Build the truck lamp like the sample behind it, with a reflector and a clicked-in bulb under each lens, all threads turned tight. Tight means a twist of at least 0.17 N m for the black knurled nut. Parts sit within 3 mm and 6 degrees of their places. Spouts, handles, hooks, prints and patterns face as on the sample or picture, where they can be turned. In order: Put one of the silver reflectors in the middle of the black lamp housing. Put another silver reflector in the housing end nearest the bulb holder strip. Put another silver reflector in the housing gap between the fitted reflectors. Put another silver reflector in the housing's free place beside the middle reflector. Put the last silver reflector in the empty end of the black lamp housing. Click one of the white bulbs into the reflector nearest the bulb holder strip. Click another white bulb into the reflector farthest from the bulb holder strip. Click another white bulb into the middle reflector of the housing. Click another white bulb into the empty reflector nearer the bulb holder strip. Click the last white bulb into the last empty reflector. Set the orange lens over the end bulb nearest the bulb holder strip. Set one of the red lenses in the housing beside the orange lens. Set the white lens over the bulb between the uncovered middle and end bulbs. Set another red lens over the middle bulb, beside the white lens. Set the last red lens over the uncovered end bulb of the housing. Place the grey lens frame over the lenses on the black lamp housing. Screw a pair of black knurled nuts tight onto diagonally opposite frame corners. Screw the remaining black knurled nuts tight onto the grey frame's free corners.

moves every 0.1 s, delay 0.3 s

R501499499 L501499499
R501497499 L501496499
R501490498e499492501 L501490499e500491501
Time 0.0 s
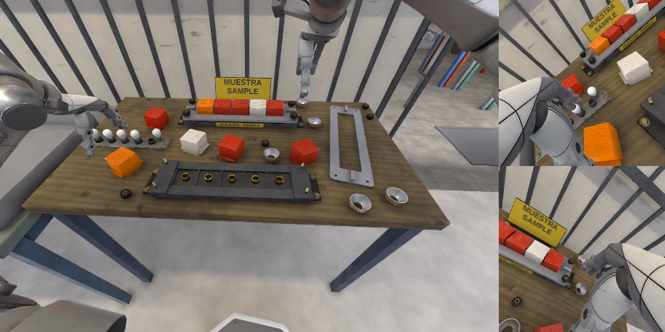C546 R534555381500600500519500598104t509490633i525612635m507613635r489613631e602527313 L406584360500600500481500402104t509510633i525388635m507387635r489387631e359588280 E511546

R501482498e499484501 L500481498e500483501
R501474498e498478501 L500474498e500477502
R501474498e498478501 L501473498e500476503
R501475499e498477501 L501475499e500476502
R501478499e499479501 L501477499e500478501
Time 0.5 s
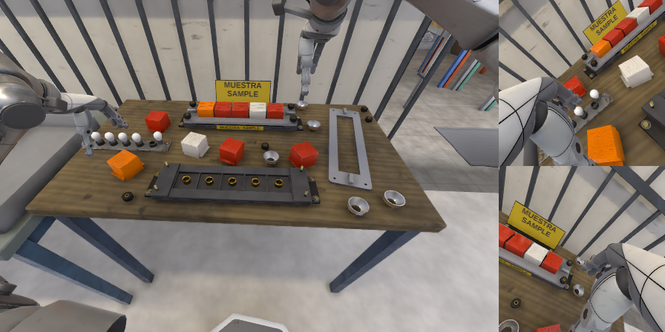C546 R535554381500600500519500598104t509490633i525612635m507613635r489613631e602527313 L406583360500600500481500402104t509510633i525388635m507387635r489387631e358587280 E511546

R501477499e499479501 L501477499e501478501
R501477498e499479501 L501476499e501478501
R501480498e499480501 L501480498e501480500
R501487498e500486501 L501487498e501486498
hold
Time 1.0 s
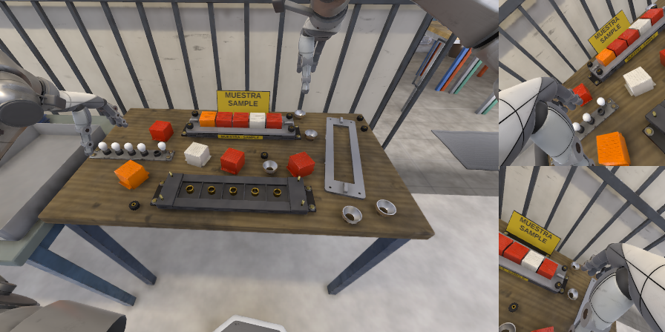C546 R535553381500600500519500598104t509490633i525612635m507613635r489613631e602527313 L406583360500600500481500402104t509510633i525388635m507387635r489387631e358586280 E511546

hold
hold
hold
hold
hold
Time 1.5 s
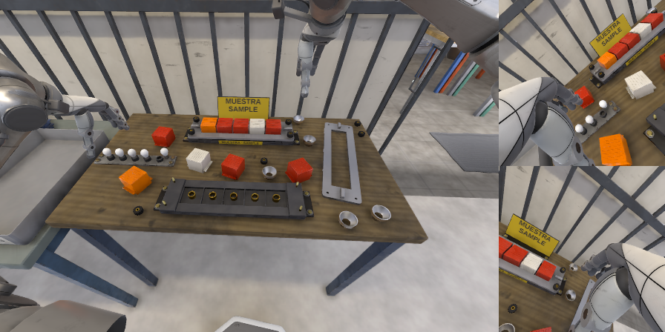C546 R535555381500600500519500598104t509490633i525612635m507613635r489613631e602528313 L406585360500600500481500402104t509510633i525388635m507387635r489387631e359588279 E511546

Rr500493501
R501499499r499465497
Ri501500500r500435471
Rr500443448
Rr503471447
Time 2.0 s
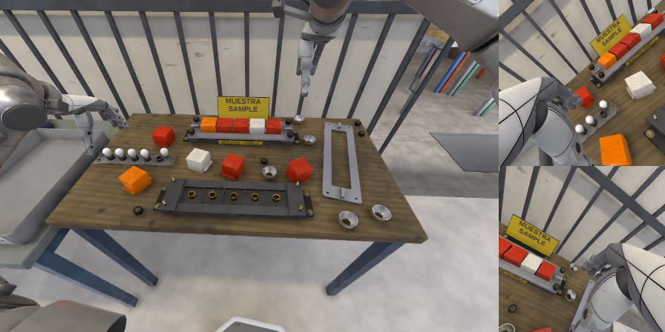C546 R535555381500600500519500598104t509490633i525612635m507613635r488600632e602528313 L406584360500600500481500402104t509510633i525388635m507387635r489387631e359588279 E511546

Rr501494473
Rr501499492
Rr500500496
hold
R498500498500500503500
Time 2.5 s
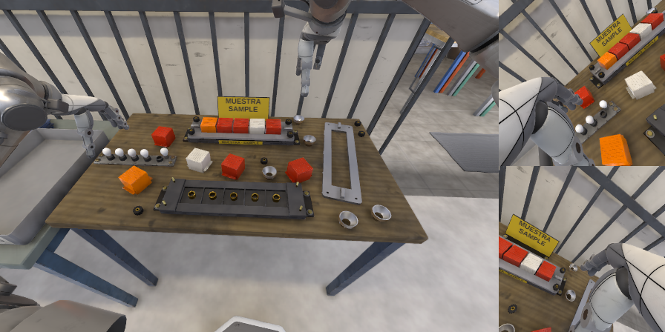C546 R535555381500600500519500598104t509490633i526612635m507613635r489543576e602527313 L406584360500600500481500402104t509510633i525388635m507387635r489387631e359588279 E511546

R492503497499500507500r500500499e501503500
R485506495497501511500e501504500
R478507493496501516500e499507502
R471506490494502522500e502510501
R466505488491504528500e504512500
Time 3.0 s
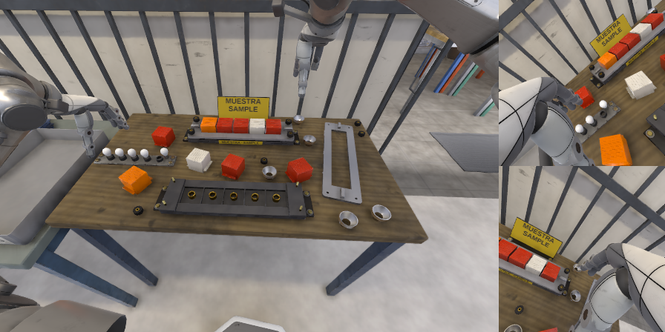C546 R531556380492600498520504598104t509490633i526612635m507613635r489544572e603528313 L406584360500600500481500402104t509510633i525388635m507387635r489387631e359588279 E511546

R462501486488507534500e503514501
R459495485484510538500e506516499
R458486485480512542500e506516499
R461477488475515546500e506518499
R466467494470519549500e506520499
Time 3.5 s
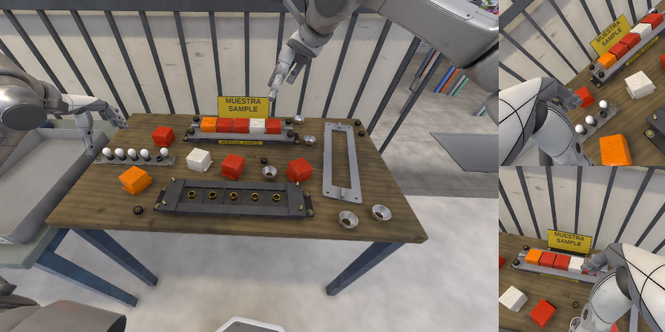C546 R510557374443581485520531593104t509490633i526612635m507613635r489544572e604533313 L406584360500600500481500402104t509510633i525388635m507387635r489387631e359587279 E511546

R476458503464522551500e507521498
R488452513458524552500e508520497
R502453527453526553500e508522497
R518457541448528554500e507523497
R533467554444529555500e506524497
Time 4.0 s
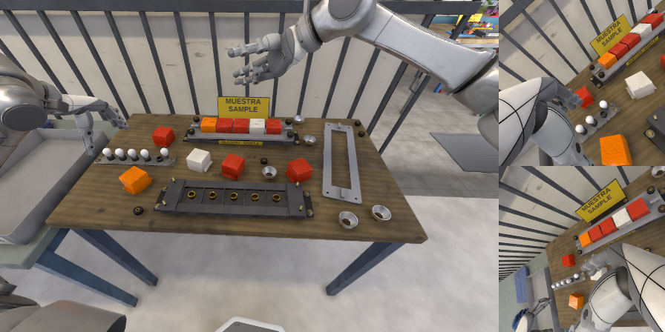C546 R492537374400501492496584554104t509490633i526612635m507613635r489544572e608541312 L406584360500600500481500402104t509510633i525388635m507387635r489387631e359588279 E511546

R548482563441529555500e506521497
R559502568440529554500e506521495
R567520569440530554500e504518497
R570538565441531553500
R569551556443531552500
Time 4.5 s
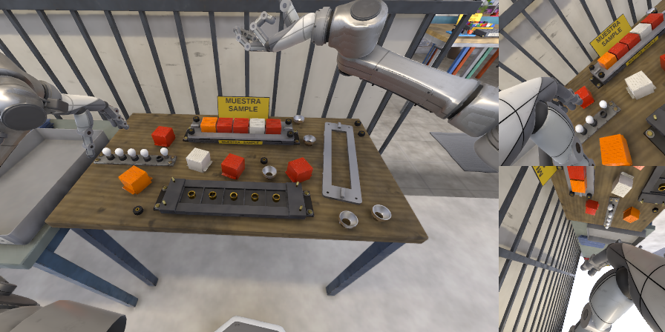C546 R512521406448450569425565490104t509490633i526612635m506613635r489544572e611550309 L406584360500600500481500402104t509510633i525388635m507387635r489387631e359588279 E511546

R564562544445532550500 L500499499
R556566530449532546500
R548567518452532542500
R539566506456532538500
R530562496459531533500e491498506
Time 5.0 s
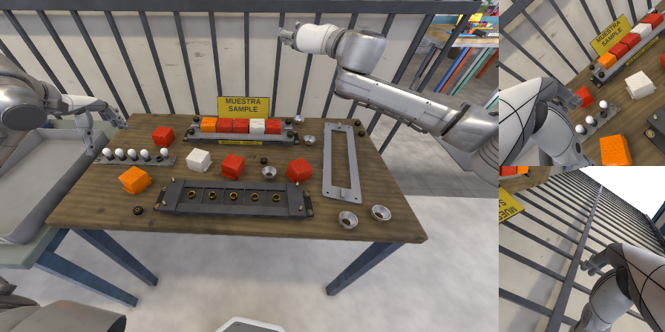C546 R547551434514527595405477520104t509490633i526612635m507613635r489544572e612555309 L406584360500600500481500402104t509510633i525388635m507387635r489387631e358588279 E511546

R523557487462530529500e492495505
R517550482466528525500e492492506
R512543478470525520500e492494506
R508535477474522516500e492497505
R504527478478518512500e492497505
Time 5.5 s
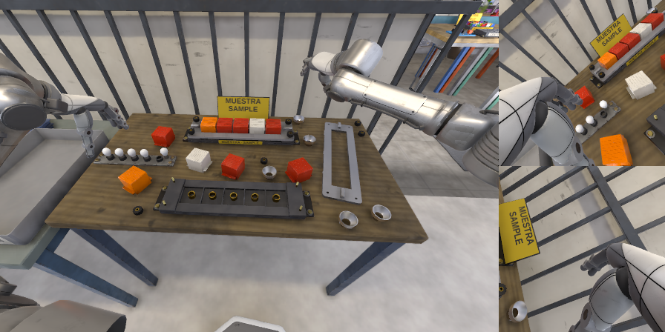C546 R562585430516589542453469583104t509490633i526612635m507613635r489544572e610554310 L406584360500600500481500402104t509510633i525388635m507387635r489387631e359587279 E511546

R502521481482514510500e493497504
R502515484486511507500e494496504
R501509489491507504500
R501504494496504501500
R500500497499501500500
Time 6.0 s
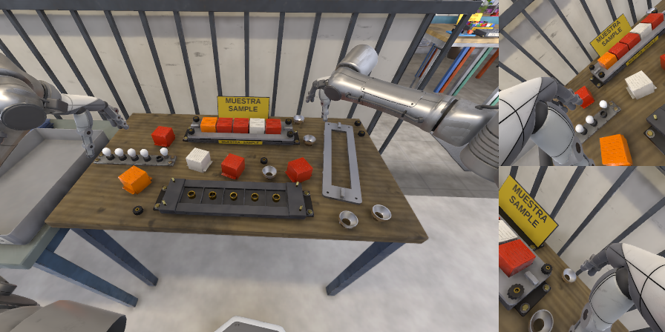C546 R564600418501600504485496599104t509490633i526612635m507613635r489544572e608552312 L406584360500600500481500402104t509510633i525388635m507387635r489387631e359587279 E511546

hold
hold
hold
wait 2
R502498498
R502498497
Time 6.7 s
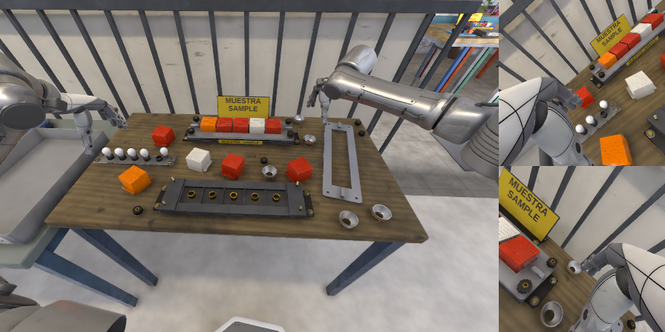C546 R563601417500600500488500599104t509490633i526612635m507613635r489544572e607551312 L406584360500600500481500402104t509510633i525388635m507387635r489387631e358587279 E511546

hold
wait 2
R501506499t501505501i500496501m500497500
R500515499t501508501i500493501m500493500
R501527498t502511500i500491500m500490500
R501536498t502510500i500490499m500490500
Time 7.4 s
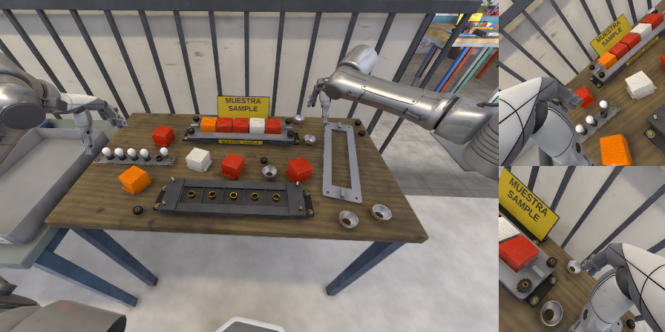C546 R564601417500600500488500599104t509491633i526611635m506612635r489544572e608552312 L406584360500600500481500402104t509510633i525388635m507387635r489387631e358587280 E511546

R501540499t501509500i500490499m500490500
R501539499t500506500i500498500m500496500r500500499
R500531498t501520499i499492500m500489499r500500497
R500522498t500501500i500498500m500498500r500499500
R501511498t500505500i500494500m500495500r500500501
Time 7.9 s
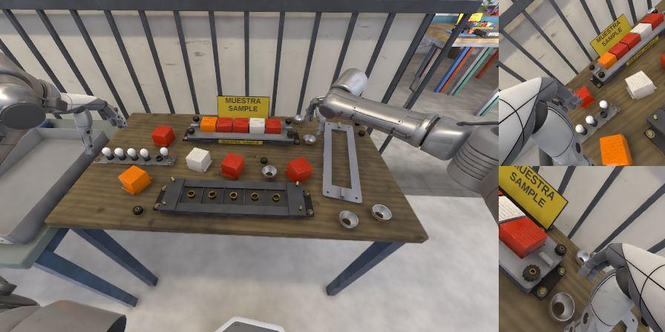C546 R564619417500600500488500599075t511506634i526597635m506598635r489544571e606562311 L406584360500600500481500402104t509510633i525388635m507387635r489387631e358587279 E511546

Rt499491500i500502500m500503500
Ri500502500
hold
R501500499t500502500i500498500m500498500
R500504500t501505500i500495500m500495500e494498504
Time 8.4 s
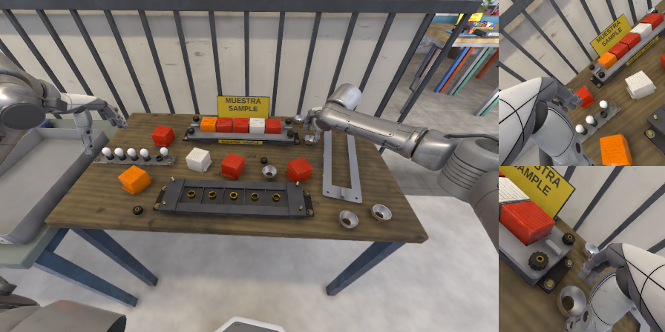C546 R564625417500600500488500599069t512509634i525594635m506595635r489543571e606566311 L406584360500600500481500402104t509510633i525388635m507387635r489387631e358587279 E511546

R500509500i500495500e493502503
R500512500t501504500i500495500m500495500
R501513499t501504500i500495500m500495500
R501507499t501504500i500495500m500495500
Rt501504500i500495500m500496500
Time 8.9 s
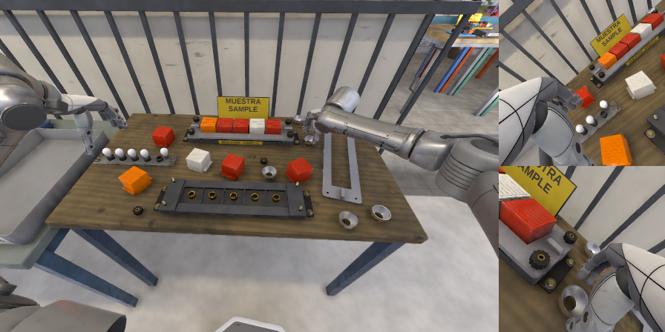C546 R564629417500600500488500599061t512513634i525589635m506590635r489544571e604568311 L406584360500600500481500402104t509510633i525388635m507387635r489387631e359588279 E511546

Rt501504500i500495500m500495500
R501499498t501504500i500495500
Rt501504500i500495500m500496500
Rt500499500i500501500m500496500
Ri500501500m500496500
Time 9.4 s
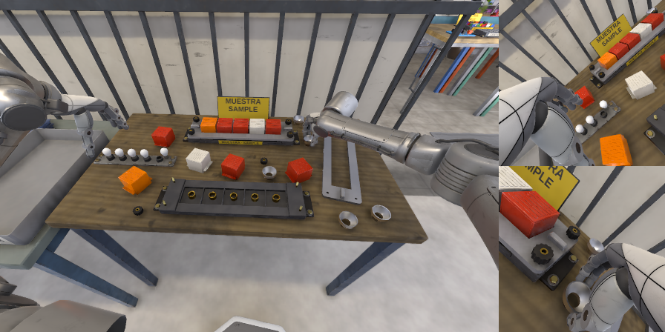C546 R564631417500600500488500599048t513518634i525582635m506582635r489544571e604569311 L406584360500600500481500402104t509510633i525388635m507387635r489387631e359588279 E511546

Rt500504500i500498500m501500500
Rt501510499i500495499m500499499r500500498
R500498499t501515498i500493499m500497499r500500497
R500492499t501512498m500495499r500500497
R500483499t501512498i499493499m500494499r500500497
R501470499t501511499r500500497
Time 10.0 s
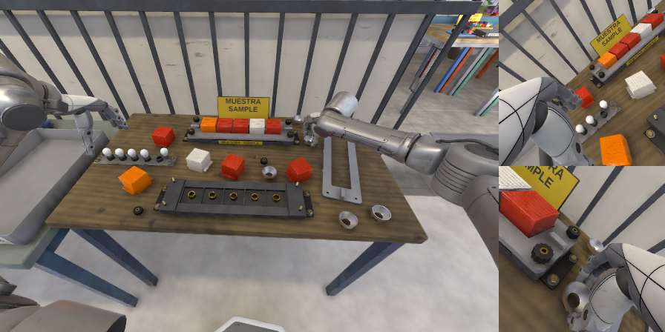C546 R564631417500600500488500599045t513519634i526580635m507581635r489544570e604569311 L406584360500600500481500402104t509510633i525388635m507387635r489387631e359588279 E511546

R500461497t501511499r500500497
R493458490t501511499r500500497
R483462481499499500500t501512498m500495499r500501497e508480498
R472476471499498500500e508487497
R464490464500497500500t501512498r500501497e507497496
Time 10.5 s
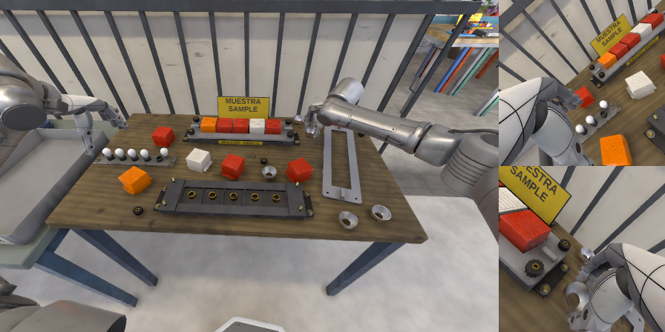C546 R562617416500600500488500599045t513519634i526580635m507580635r489544565e607562311 L406584360500600500481500402104t509510633i525388635m507387635r489387631e358588279 E511546

R460500460500497501500e504505497
R460501459499497501500e501505499
R460500459499497500500t501512498r500502499e498504501
R459500460499497500500
R459500460499497500500
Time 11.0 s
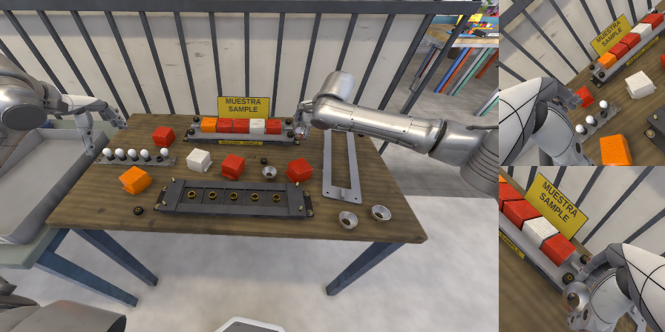C546 R544611399500600501484499599045t513519634i526580635m507580635r489545561e611559309 L406584360500600500481500402104t509510633i525388635m507387635r489387631e359588279 E511546

R459500459499497500500
R459500459499497501500
R460500459499497501500e484505508
R460500460499497500500e482504509
R460499460500497500500e477503511
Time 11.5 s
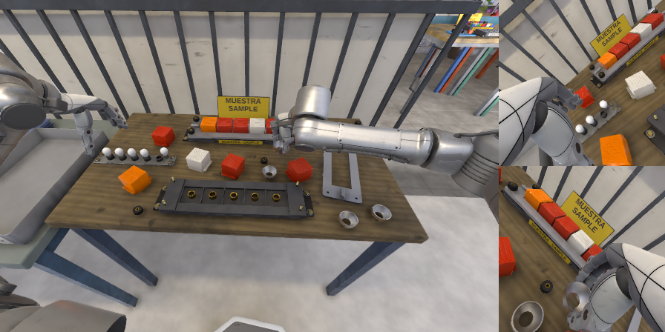C546 R523610379500600500479500598045t513519634i526580635m507580635r489547560e608562311 L406584360500600500481500402104t509510633i525388635m507387635r489387631e359587280 E511546

R460499460500497500500
R460499460
R460499460499497500500
R462501462499497500500
R470511469
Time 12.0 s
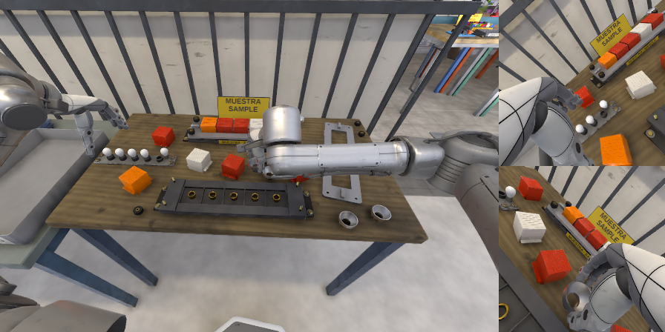C546 R502611359500600501475499597045t513519634i526580635m507580635r489547560e596565316 L406584360500600500481500402104t509510633i525388635m507387635r489387631e359588280 E511546

R480522478500498500500e481516502
R491524489e491515499
R498520496e497511498
R501511499e500508498
R501503499e500503499
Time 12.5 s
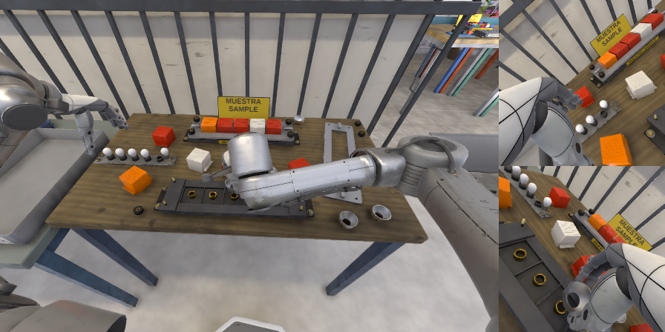C546 R488618346501600500471500596045t513519634i526580635m507580635r489547560e585572319 L406584360500600500481500402104t509510633i525388635m507387635r489387631e359587280 E511546

hold
hold
R501501499
R502503499501500499500
R502504498
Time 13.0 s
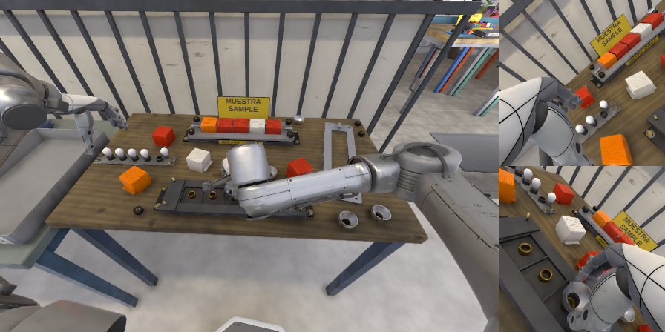C546 R488621346500600500471500596045t513519634i526580635m507580635r489547560e585573318 L406584360500600500481500402104t509510633i525388635m507387635r489387631e359588280 E511546

R501504498
R500505499
R500506499
R501507499
R501507498
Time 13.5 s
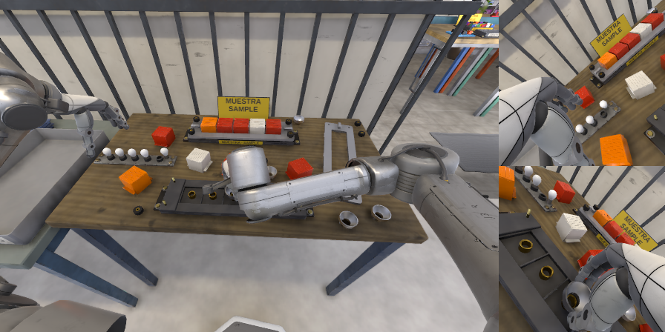C546 R488624346501600501471499596045t513519634i526580635m507580635r489547560e585575318 L406584360500600500481500402104t509510633i525388635m507387635r489387631e359588280 E511546

R501505498
hold
hold
hold
Rt501506499i500497499m500497499
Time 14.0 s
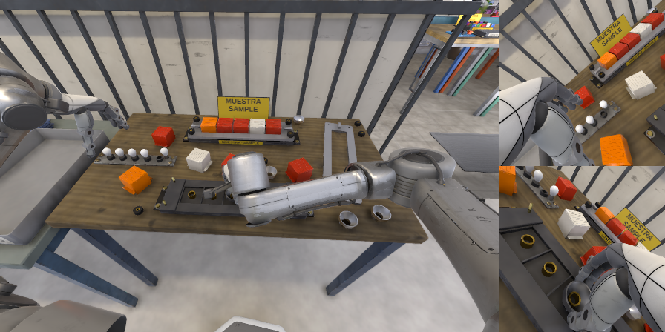C546 R488627346501600501471500596045t513519634i526580635m507580635r489547560e585577317 L406584360500600500481500402104t509510633i525388635m507387635r489387631e359588280 E511546

R501500499t500501500i500499500m500499500
Rt500499500i500501500m500501500
hold
R500499499t500499500i500501500m500502500
Ri500502500
R501498499t499495500i500505500m500505500
R501496499i500506500m500506500r500498505
R501490499t499497500r500497507
R502483501r500497507
R507475509r500499506
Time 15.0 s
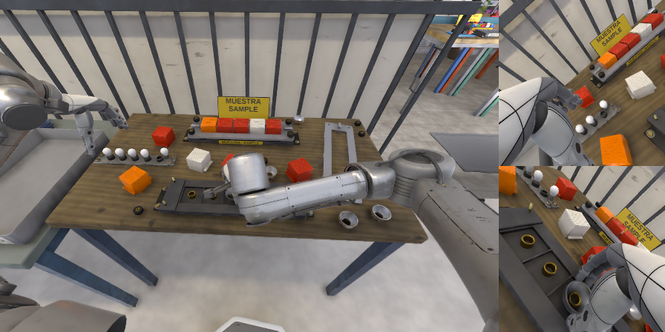C546 R488626346501600501471500596056t513514634i526586635m507586635r489546561e585577317 L406584360500600500481500402104t509510633i525388635m507387635r489387631e359587280 E511546

R514471519e511476503
R523473532e517474501
R528479541r500500501e521478498
R531484545e521483496
R532488546
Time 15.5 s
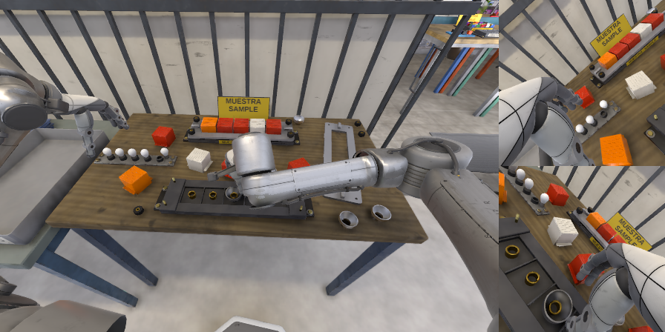C546 R493615353501600501471500596059t512513634i526588635m507588635r489544570e590568318 L406584360500600500481500402104t509510633i525388635m507387635r489387631e359588280 E511546

R532489546
R533490546
R532490546
R532491547500501501500e503490500
R532491547e501487501
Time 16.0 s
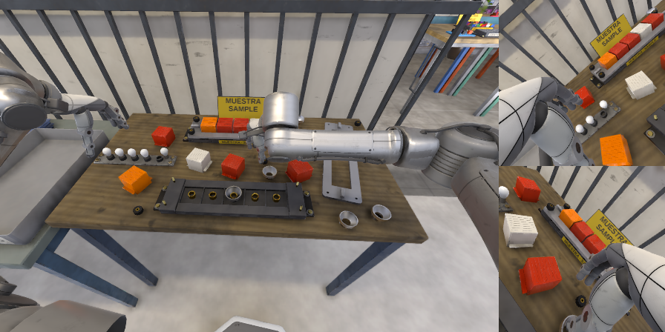C546 R509609378501600500471500596059t512513634i526588635m507588635r489543571e598560316 L406584360500600500481500402104t509510633i525388635m507387635r489387631e359587280 E511546

R532491546
R532491545
R531492544
R528496541
R525500536501500500500
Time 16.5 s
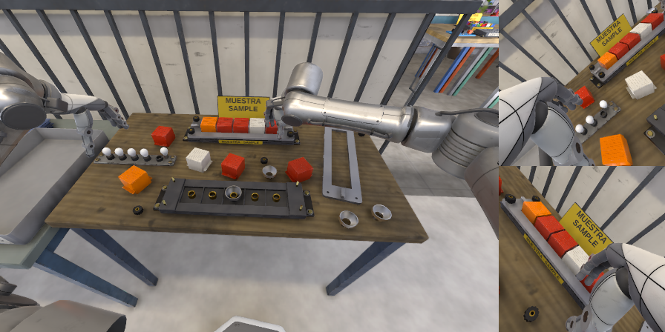C546 R526604402500600499471501596059t512513634i526588635m507588635r489543571e599554316 L406584360500600500481500402104t509510633i525388635m507387635r489387631e359587280 E511546

R517505525
R511508514
R505507505
hold
hold
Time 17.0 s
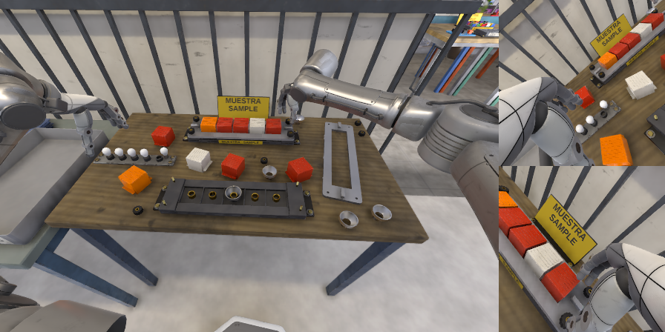C546 R537605418500600499471501596059t512513634i526588635m507588635r489543571e593554319 L406584360500600500481500402104t509510633i525388635m507387635r489387631e359587279 E511546

hold
hold
hold
B506498500
B516494500
B528489500
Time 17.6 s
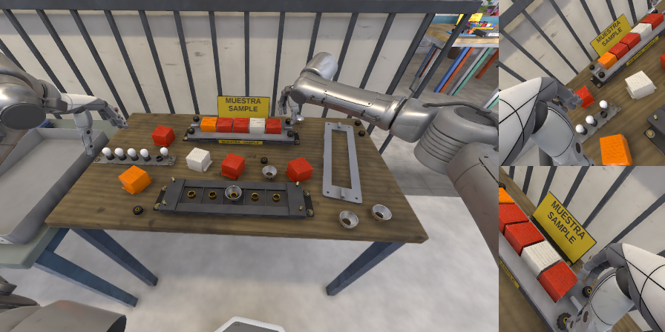C546 R537606419500600500471500596059t512513634i526588635m507588635r489543571e592555319 L406584360500600500481500402104t509510633i525388635m507387635r489387631e359587279 E511546

B538486500
B545483500
B549482500
B550481500
B547483500
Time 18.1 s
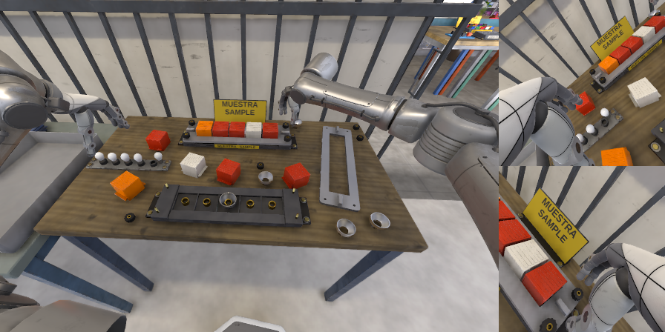C546 R538606420500600500472500596059t512513634i526588635m507588635r489543571e594555322 L406584361500600500481500402104t509510633i525388635m507387635r489387631e360587283 E511546

B541485500
R500498497 B533488500
B523491500
B511495500
hold
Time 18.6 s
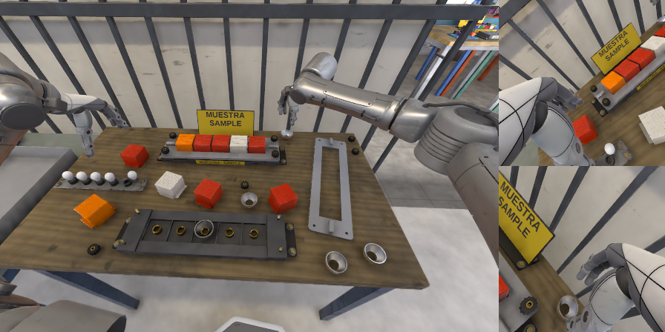C546 R537606418500600500471500596059t512513634i526588635m507588635r489543571e593555319 L405584360500600500481500402104t509510633i525388635m507387635r489387631e359587280 E511546

hold
hold
hold
hold
hold
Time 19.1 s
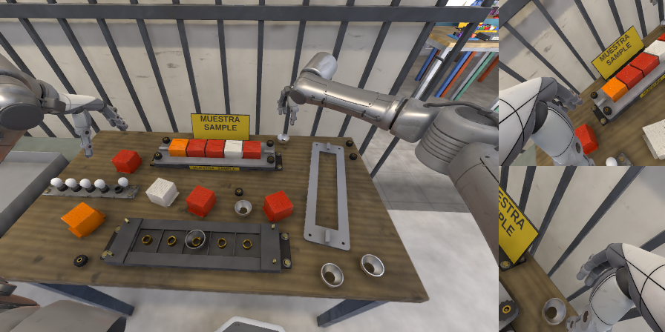C546 R537605419500600500471500596059t512513634i526588635m507588635r489543571e593555319 L405584360500600500481500402104t509510633i525388635m507387635r489387631e359587280 E511546

hold
hold
hold
hold
R501506499t500498500i500503500m500503500
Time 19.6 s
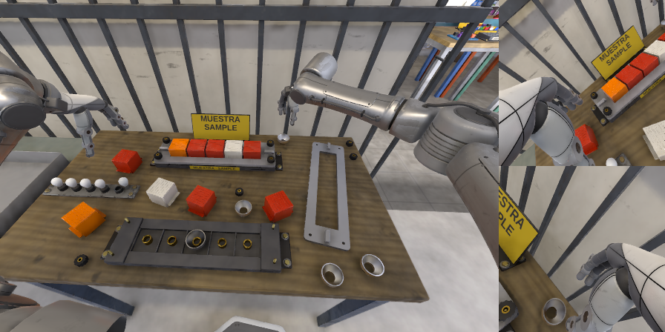C546 R537606419500600500471500596059t512513634i526588635m507588635r489543571e592555319 L406584360500600500481500402104t509510633i525388635m507387635r489387631e358587279 E511546

R501513498t499495500i500506500m500505500
R500521498
R500526498
R500530498t500499500
R501530498
